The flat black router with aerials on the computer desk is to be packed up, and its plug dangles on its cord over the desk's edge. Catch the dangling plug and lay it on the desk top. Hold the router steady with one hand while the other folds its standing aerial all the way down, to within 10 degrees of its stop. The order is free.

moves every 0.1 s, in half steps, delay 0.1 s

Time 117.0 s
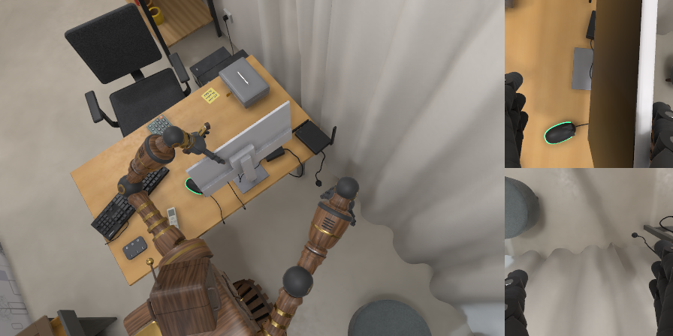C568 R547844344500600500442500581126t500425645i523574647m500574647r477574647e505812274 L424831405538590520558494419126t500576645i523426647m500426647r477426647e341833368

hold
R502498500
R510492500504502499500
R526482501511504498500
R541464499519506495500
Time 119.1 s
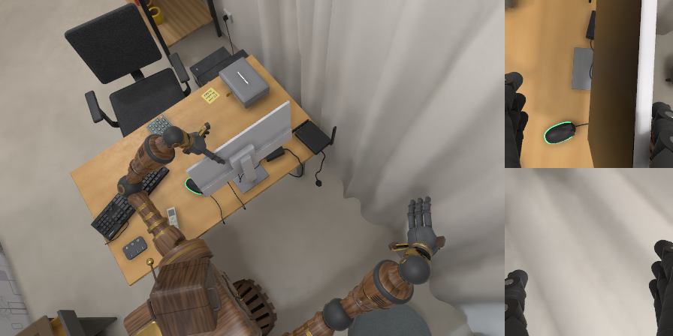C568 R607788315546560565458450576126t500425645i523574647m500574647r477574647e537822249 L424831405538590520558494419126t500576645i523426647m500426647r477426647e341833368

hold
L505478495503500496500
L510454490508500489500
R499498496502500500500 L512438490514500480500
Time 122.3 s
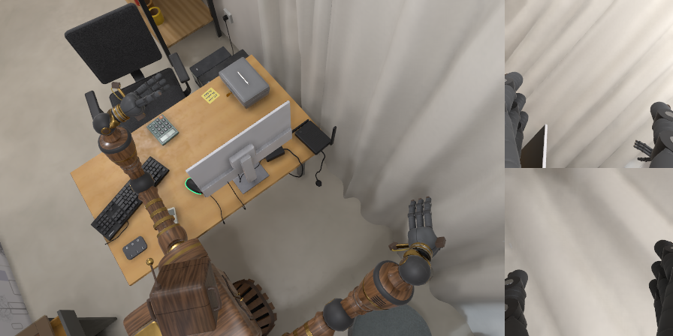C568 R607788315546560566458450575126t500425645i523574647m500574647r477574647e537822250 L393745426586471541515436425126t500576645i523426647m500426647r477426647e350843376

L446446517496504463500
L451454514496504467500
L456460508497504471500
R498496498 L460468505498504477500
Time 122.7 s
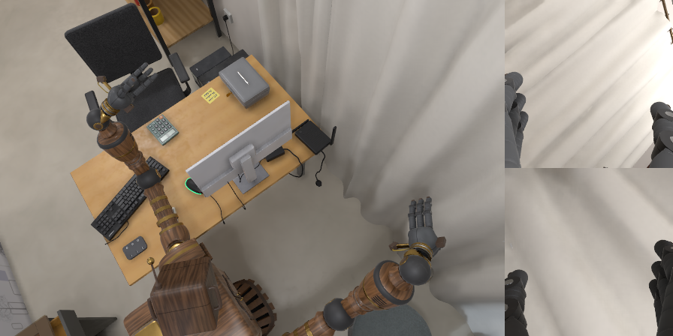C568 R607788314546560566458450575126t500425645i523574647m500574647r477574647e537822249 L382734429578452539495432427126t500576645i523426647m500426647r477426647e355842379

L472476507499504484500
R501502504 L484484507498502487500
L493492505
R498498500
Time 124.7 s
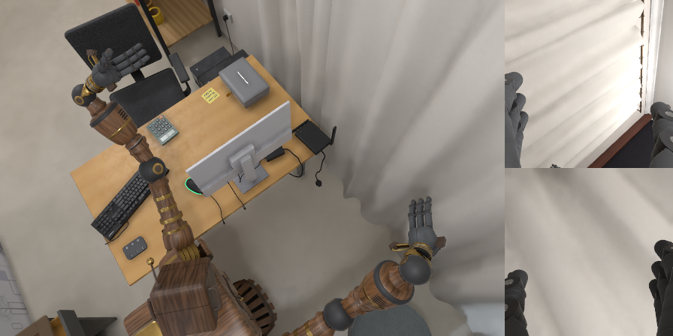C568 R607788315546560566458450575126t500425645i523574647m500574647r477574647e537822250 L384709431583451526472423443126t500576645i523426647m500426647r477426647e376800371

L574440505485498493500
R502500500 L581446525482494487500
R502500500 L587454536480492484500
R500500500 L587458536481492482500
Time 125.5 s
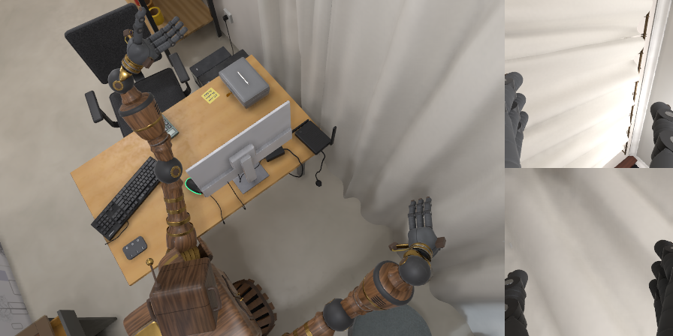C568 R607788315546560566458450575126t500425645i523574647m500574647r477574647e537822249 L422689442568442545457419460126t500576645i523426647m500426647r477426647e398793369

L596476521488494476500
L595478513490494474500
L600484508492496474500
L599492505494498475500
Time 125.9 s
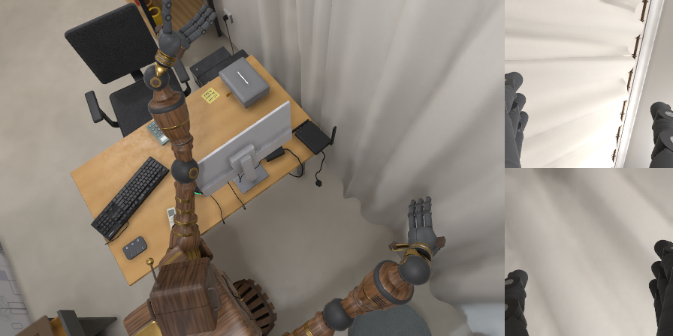C568 R607788315546560566458450575126t500425645i523574647m500574647r477574647e537822250 L443684445554434552444425465126t500576645i523426647m500426647r477426647e413794368

L587498499496498475500
L568500496500498480500
L535500496500500490500
hold
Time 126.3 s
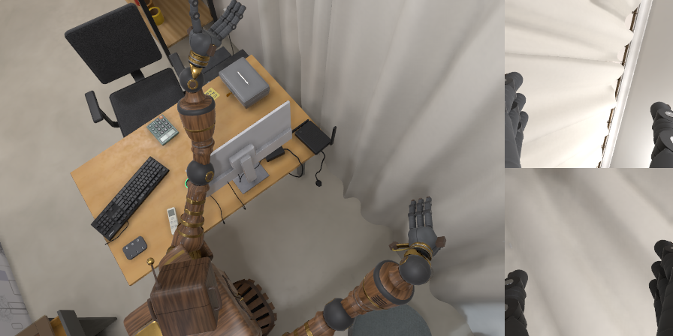C568 R608788315546560566458450575126t500425645i523574647m500574647r477574647e537822250 L459684445545428553434433465126t500576645i523426647m500426647r477426647e423797367

hold
hold
hold
hold
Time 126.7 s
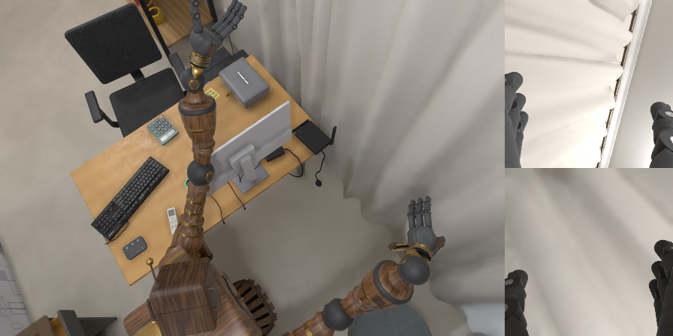C568 R607788315546560566458450575126t500425645i523574647m500574647r477574647e537822250 L458684445545428554434433466126t500576645i523426647m500426647r477426647e423797367

L502498498
L500496498
hold
hold
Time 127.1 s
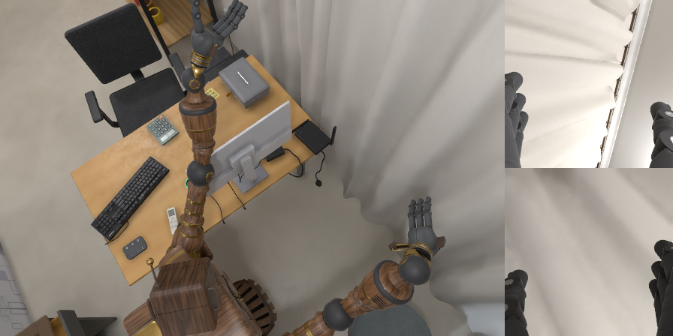C568 R607788315546560566458450575126t500425645i523574647m500574647r477574647e537822250 L458683445545428553434433465126t500576645i523426647m500426647r477426647e423796366

hold
L502500500
L506502499500500498500
L517506495503500496500
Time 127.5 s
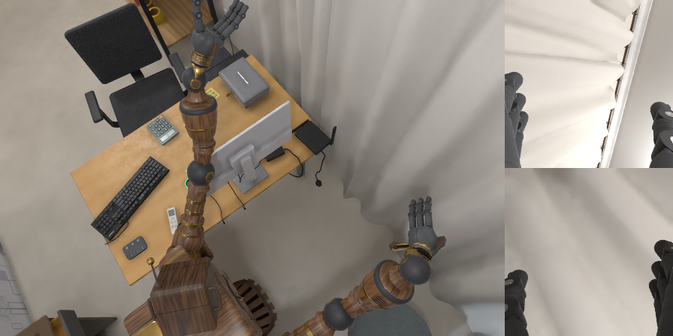C568 R607788315546560566458450575126t500425645i523574647m500574647r477574647e537822249 L460684445544428553434434466126t500576645i523426647m500426647r477426647e424796366

L529510495503500496500
R502500500 L545518500503500496500
R502500502 L556528504503500494500
L565534499503502492500
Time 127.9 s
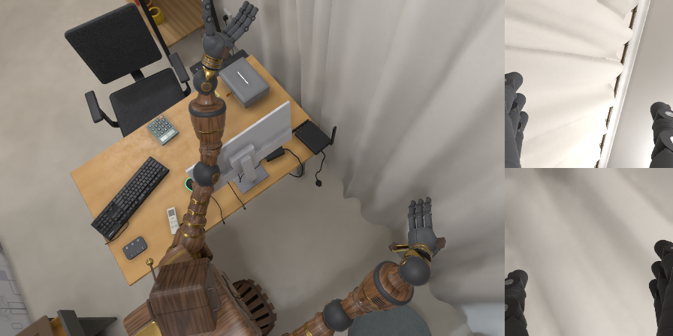C568 R607788315546560566458450575126t500425645i523574647m500574647r477574647e537822249 L469688445542426552432436464126t500576645i523426647m500426647r477426647e430801367

L570540494504504491500
L576548495504502489500
R500500500 L582558494502504488500
R500500498 L585570491500504488500
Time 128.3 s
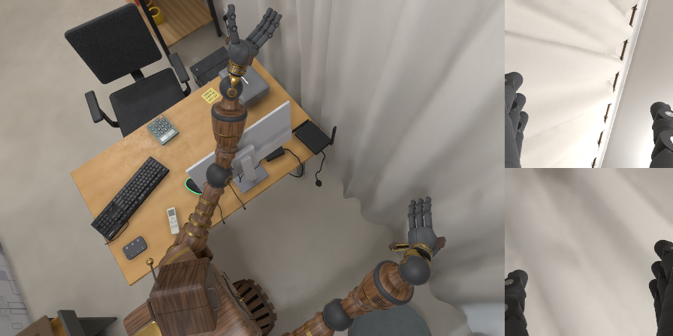C568 R607788315546560566458450575126t500425645i523574647m500574647r477574647e537822249 L486699444537421549426443465126t500576645i523426647m500426647r477426647e440812368

L583578490500504486500
L577586491499506486500
L571590490499506486500
L565596489497504485500
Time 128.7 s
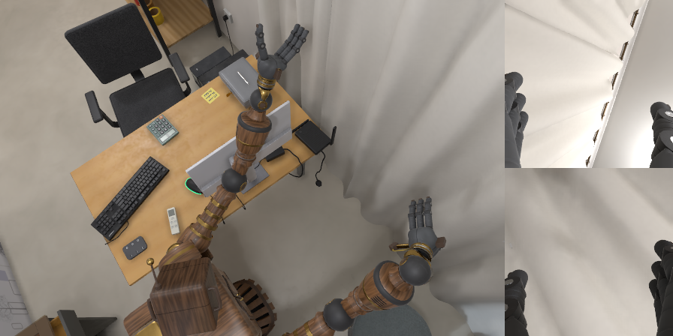C568 R607788315546560566458450575126t500425645i523574647m500574647r477574647e537822249 L503718442531418549419451469126t500576645i523426647m500426647r477426647e451829368

L557598490495504485500
R500500500 L550598491493504484500
L542594491493502484500
L534590490492502486500
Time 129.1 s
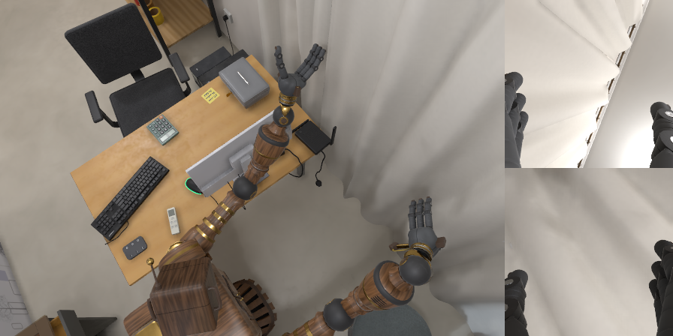C568 R607788315546560566458450575126t500425645i523574647m500574647r477574647e537822249 L515740441523418552413459473126t500576645i523426647m500426647r477426647e458846365

R498498500 L526582492492502488500
L519572493492502488500
L515560495494502491500
L511548496495500493500
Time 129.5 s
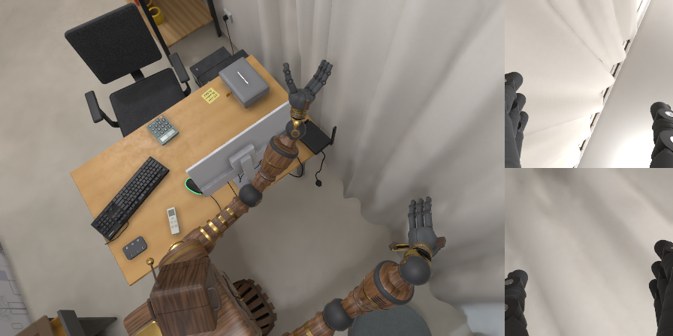C568 R607788315546560566458450575126t500425645i523574647m500574647r477574647e537822249 L520757440517420557409464477126t500576645i523426647m500426647r477426647e461858362

L507534497497500495500
L503518496496500497500
L500504498
hold
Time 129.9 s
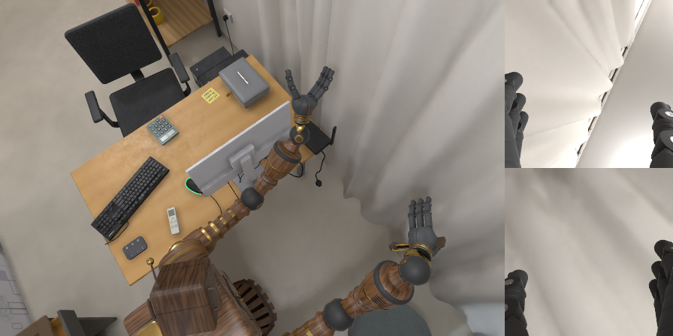C568 R607788315546560566458450575126t500425645i523574647m500574647r477574647e537822249 L521761439515421559408466478126t500576645i523426647m500426647r477426647e462861360

hold
hold
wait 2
L496498499
hold
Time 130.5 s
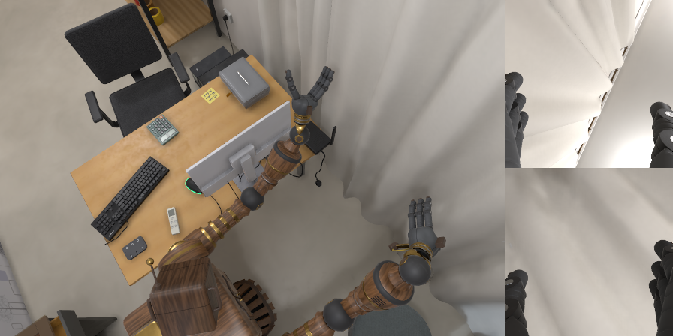C568 R607788315546560566458450575126t500425645i523574647m500574647r477574647e537822249 L521761439515421559409466478126t500576645i523426647m500426647r477426647e462861360

hold
hold
hold
L500500498
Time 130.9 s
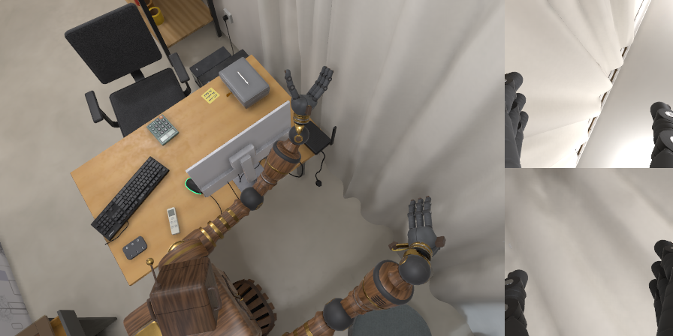C568 R607788315546560566458450575126t500425645i523574647m500574647r477574647e537822250 L520761439515421559409466478126t500576645i523426647m500426647r477426647e461861361

R496504497500498500500t500505500i500495500m500495500r500495500 L509510495499502496500
R486510500502494502500 L518528489494506489500
R475516504501490506500 L526546482486508485500
R466522506503486507500t500503500i500496500m500496500r500496500 L528562481479510480500
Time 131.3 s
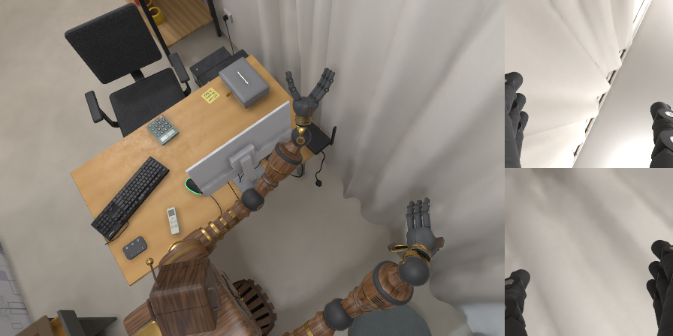C568 R605790315543560567456449574122t500429645i523569647m500569647r477569647e538826250 L523766438513422561406470482126t500576645i523426647m500426647r477426647e464864357

R457526511505484507500t500503500i500496500m500496500r500496500 L530574479476510477500
R457528513505484509500t500503500i500496500m500496500r500496500 L530580481473508479500
R457528513504484511500t500503500i500496500m500496500r500496500 L527582483473506481500
R457526511505482509500t500503500i500496500m500496500r500496500 L528584481471506483500
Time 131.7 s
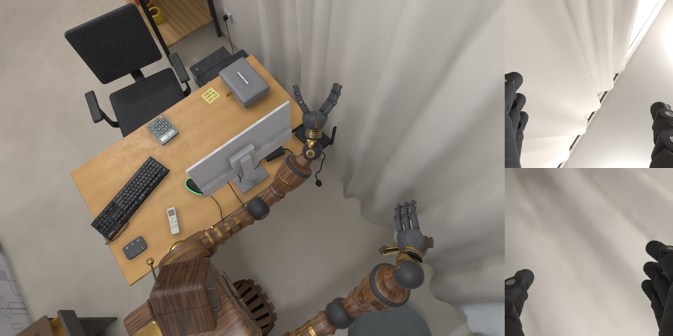C568 R596796317532560574451444567114t500432645i523564647m500564647r477564647e540835251 L529783434506434574402483493126t500576645i523426647m500426647r477426647e468871349

R459526511505482509500i500496500m500496500r500496500 L530586479470506485500
R460528509505484509500t500503499i500496499m500496499r500496499 L529588477470506485500
R457528511505484509500t500503499i500496499m500496499r500496499 L529590475468506486500
R457526511505484509500t500504500i500496500m500496500r500496500 L529590475468506488500
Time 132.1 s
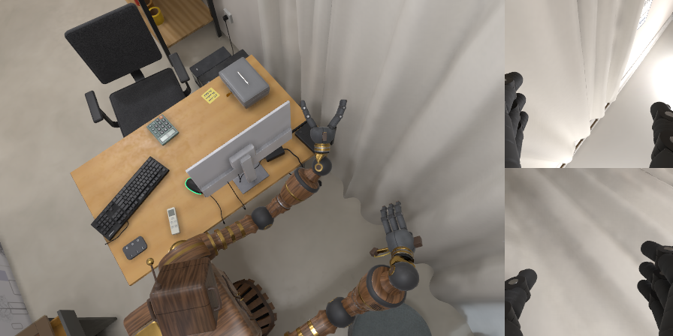C568 R586802320519559579447438558106t500436645i523559647m500559647r477559647e541844252 L536803429504452587400495501126t500576645i523426647m500426647r477426647e472878340

R457526511505482509500t500504500i500495500m500495500r500495500 L525588472469504490500
R457528511505482509500t500504500i500494500m500494500r500494500 L526588468469504492500
R459528511505484509500t500504500 L526586466469504492500
R459528511505484509500t500504500i500495500m500495500r500495500 L525586464469502492500
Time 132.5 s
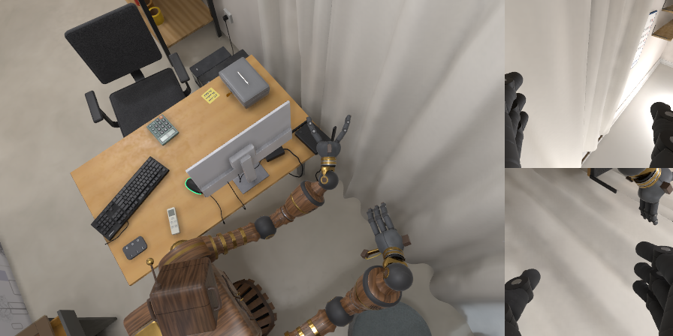C568 R577808322504556582445433549096t500440645i523553646m500553646r477553646e541852252 L542824423505474596400502505126t500576645i523426647m500426647r477426647e474882331

R459528513505484509500t500504500i500494500m500494500r500494500 L523586461468502494500
R459528513505482509500t500504500i500494500m500494500r500494500 L521586459468504496500
R464524510505484509500t500505500i500495500m500495500r500495500 L519576461472504499500
R470518507503488507500t500505500i500495500m500495500r500495500 L516560466476502500500
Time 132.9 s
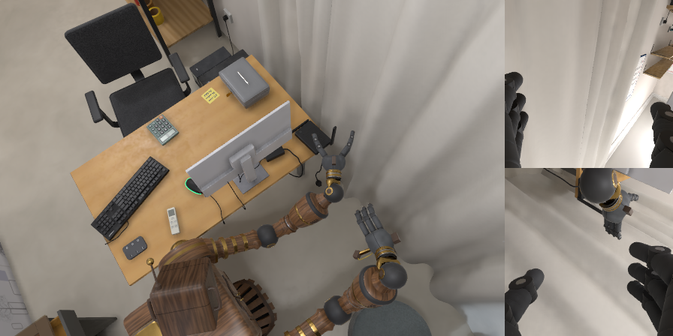C568 R568815325490553584444427539086t500444645i523547646m500547646r477547646e539860253 L548844415507497600400507507126t500576645i523426647m500426647r477426647e475886323

R475512504501490504500t500505500i500495500m500495500r500495500 L509542471482502499500
R481508503502492502500t500505500i500495500m500495500r500495500 L506530479488502498500
R489508504502496502500t500506500i500495500m500495500r500495500 L504520491492500499500
R497504506t500506500i500495500m500495500r500495500 L502508498
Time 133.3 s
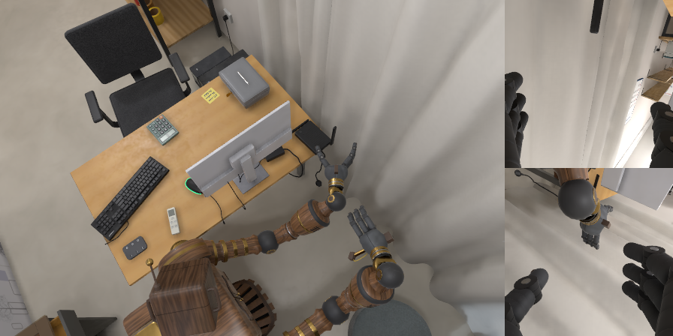C568 R563817326484551584444425535076t500449645i523542646m500542646r477542646e538863253 L550853409508509599401509507126t500576645i523426647m500426647r477426647e475887320

Rt500505500i500495500m500495500r500495500
Rt500505500i500495500m500495500r500495500
Rt500504500i500495500m500495500r500495500 L498498500
Rt500505500i500495500m500495500r500495500 Lr500499500
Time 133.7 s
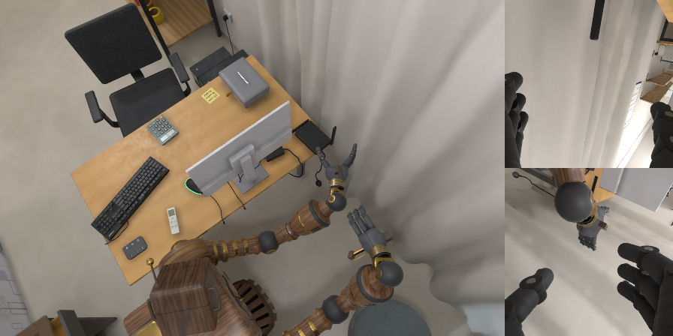C568 R562818327483551584444425535065t500454645i523536646m500536646r477536646e538863254 L550854409508510599401509507126t500576645i523426647m500426647r477426647e476887320

Rt500505500i500495500m500495500r500495500 L500500498r500493497
Rt500505500i500495500m500495500r500495500 L500498498r500486493
Rt500505500i500495500m500495500r500495500 Lr500482490
Rt500505500i500495500m500495500r500495500 Lr500479487
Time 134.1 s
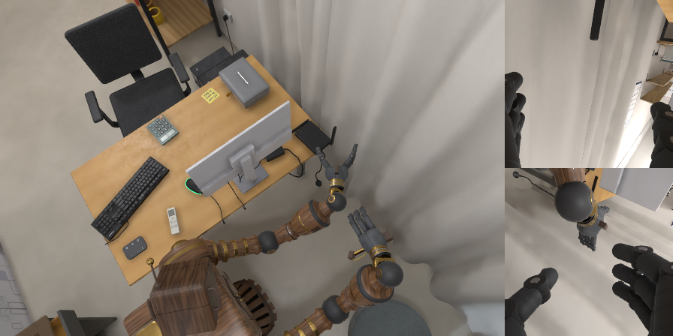C568 R563818326483551584444425535054t500459645i523531646m500531646r477531646e539863254 L550854409508510599401509507126t500576645i523426647m500426647r477417643e476887320

Rt500505500i500495500m500495500r500495500 Lr500485489
Rt500505500i500495500m500495500r500495500 Lr500489492
Rt500505500i500495500m500495500r500495500
Rt500505500i500495500m500495500r500495500
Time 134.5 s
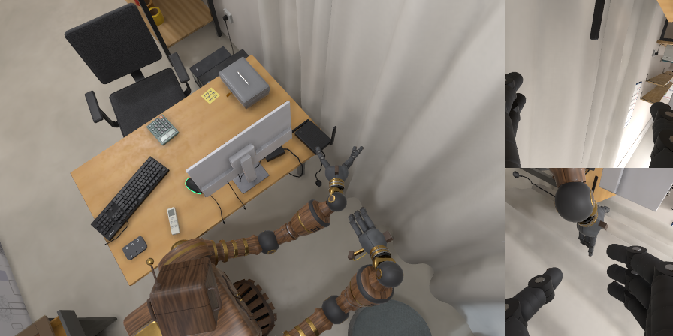C568 R563818326483551584444425535044t500464645i523525646m500525646r477525646e539863254 L550854409508510599401509507126t500576645i523426647m500426647r477399631e476887320

Rt500505500i500495500m500495500r500495500 E497498
Rt500506500i500495500m500495500r500495500 E479486
Rt500506500i500495500m500495500r500495500 E449465
Rt500506499i500495500m500495500r500495500 E416442
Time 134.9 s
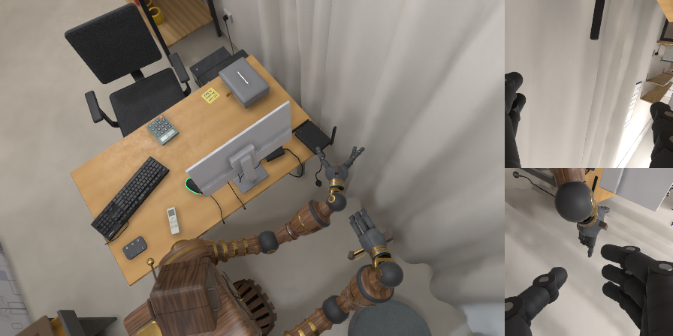C568 R563818326483551584444425535033t500470645i523520646m500520646r477520646e539863254 L550854409508510599401509507126t500576645i523426647m500426647r477397629e476887320

Rt500506499i500495500m500495500r500495500 E392426
Rt500506500i500495500m500495500r500495500 E385421
Ri500495500m500495500r500495500 E396428
Rt500504500i500495500m500495500r500495500 E424447
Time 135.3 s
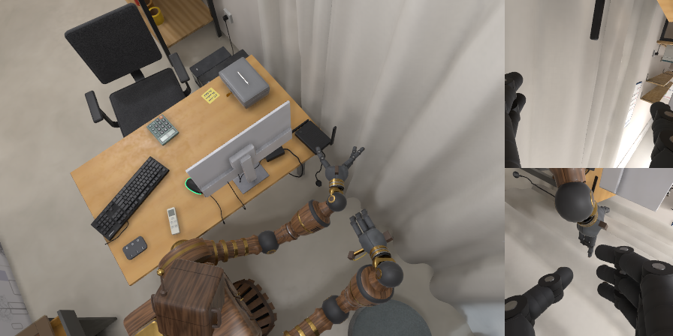C568 R563818326483551584444425535021t500476645i523514646m500514646r477514646e539863254 L550854409508510599401509507126t500576645i523426647m500426647r477397629e476887320

Rt500505500i500495500m500495500r500495500
Rt500505500i500495500m500495500r500495500
Rt500505500i500495500m500495500r500495500
Rt500505500i500495500m500495500r500495500
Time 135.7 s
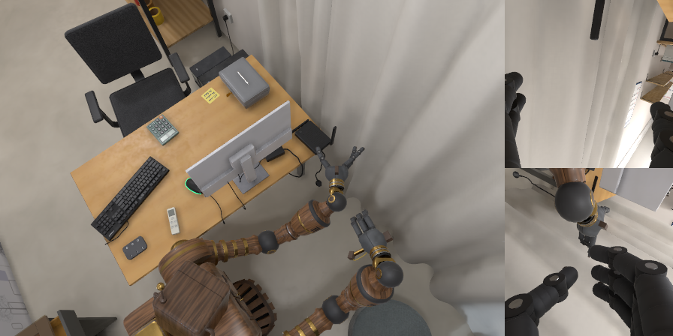C568 R563818326483551584444425535010t500481645i523509647m500509647r477509647e539863254 L550854409508510599401509507126t500576645i523426647m500426647r477397629e476887320

Rt500505500i500496500m500496500r500496500
Rt500505500
Rt500505500
R499500498t500505500 L500500500
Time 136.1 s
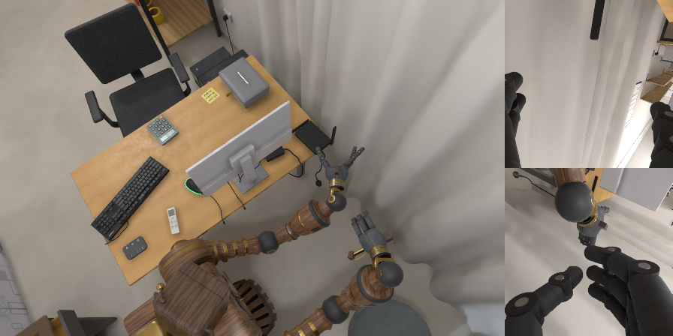C568 R563818326483551584444425535001t500486645i523504647m500504647r477504647e539863254 L550854409508510599401509507126t500576645i523426647m500426647r477397629e476887320

R499508498t500505500e500508500 L500506500e500508500
R500518500t500505500e500518500 L499516498e500518500
R501526502t500505500e500526500 L500528500e500528500
R500534500t500509496i500495498m500495498r500495498e500534500 L500536500e500536500
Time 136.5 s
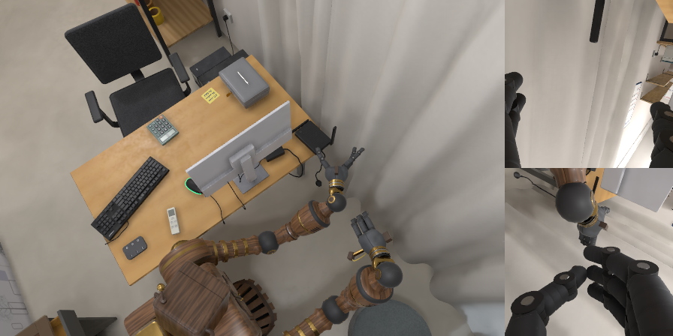C568 R563821326483551584444425535000t500490645i523504647m500505647r477504647e539867254 L550857409508510599401509507126t500576645i523426647m500426647r477397629e476891320

R497542499t500506497i500497499m500496498r500497499e500542500 L498542501e500542500
R497550499t500503498i500499499m500497498r500499499e499550498 L497548499e499546498
R497544499i500501500m500496499r500501500e500544500 L499544498e499542498
R502538499e502538499 L503540498e502538499
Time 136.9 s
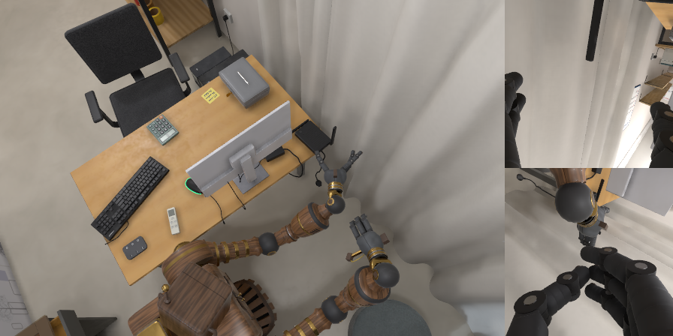C568 R562831327483551584444425535000t500492645i523502645m500506647r477502645e538877254 L550867409508510599401509507126t500576645i523426647m500426647r477397629e475901320

R503540498m500496499e502540499 L503540498e502538499
R501540497e502540499 L499538498e500538500
R499536498e500536500 L499534498e500536500
R498534501e500534500 L500534500e501536502
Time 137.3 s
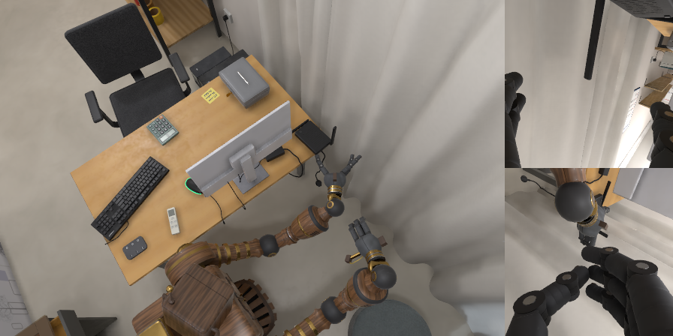C568 R563840326483551584444425535000t500492645i523502646m500506647r477502646e538886253 L550876409508510599401509507126t500576645i523426647m500426647r477397629e475909320

R498538501e500538500 L498538501e501540502
R498540501e500542500 L498542501e500542500
R498538501t500502499e500540500 L498540501e500540500
R498536501e500536500 L497536499e500538500
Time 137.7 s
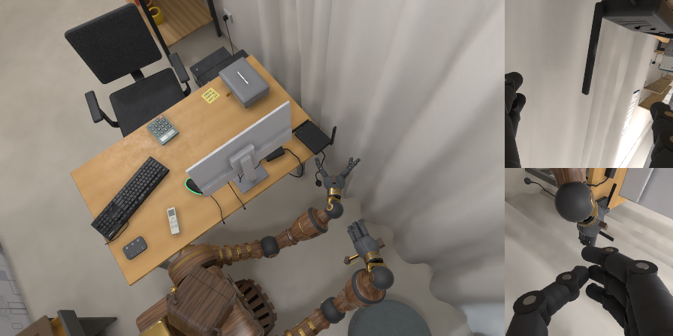C568 R563848326483551584444425535000t500492645i523502646m500506647r477502646e538894254 L550885409508510599401509507126t500576645i523426647m500426647r477397629e475918320

R497534499e500536500 L497534499e500536500
R499534498e500536500 L500534500e501536502
R500538500e502538499 L500536500e501538502
R500540500e500538500 L500538500e500540500
